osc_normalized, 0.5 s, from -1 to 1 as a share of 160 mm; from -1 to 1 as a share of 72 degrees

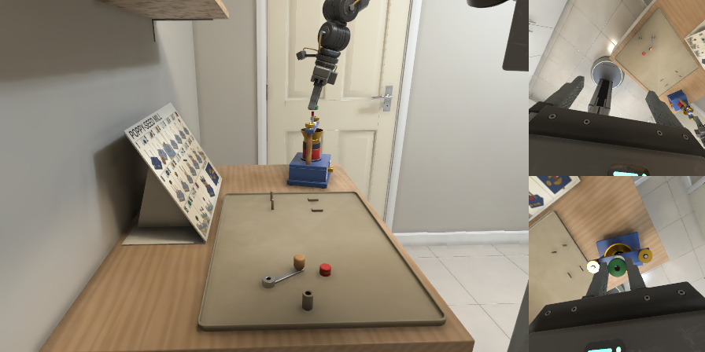R 172 -697 1114, 18 -19 -97, -72 -69 0, 31. L 455 -50 1431, 0 0 -100, 0 -100 0, 110. Base. Camera 876 193 1275, -48 -81 -34, -86 51 -1

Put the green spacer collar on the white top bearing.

[0.002, -0.005, -0.065, 0.000, 0.000, 0.000, 0.66, 0.000, 0.000, 0.000, 0.000, 0.000, 0.000, -1.00, 0.000, 0.000, 0.000]
